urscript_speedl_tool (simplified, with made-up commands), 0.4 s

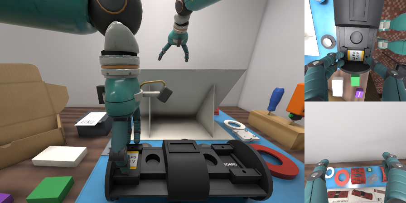R 116 -42 618, 0 70 71, 100 0 0, 126, tips 0 -75 146, 12 74 147, -12 74 147. L -48 163 172, 1 100 -1, 1 -1 -100, 53, tips 0 36 146, 12 -35 146, -12 -34 147. Base. Head -9 19. Camera 1082, 0 32 95, 100 0 0

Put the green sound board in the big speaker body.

right: speedl(in_tool([0.000, 0.000, 0.000, 0.00, 0.00, 0.00]), a=5)
right: rq_move(0)
right: set_thumb([0.000, 0.000, 0.000])
right: set_index([0.000, 0.000, 0.000])
right: set_middle([0.000, 0.000, 0.000])
left: speedl(in_tool([-0.002, 0.001, -0.053, 0.00, 0.00, 0.00]), a=5)
left: rq_move(147)
left: set_thumb([0.000, 0.000, 0.000])
left: set_index([0.000, 0.000, 0.000])
left: set_middle([0.000, 0.000, 0.000])
set_base([0.000, 0.000, 0.000])
set_head([0.00, 0.00])
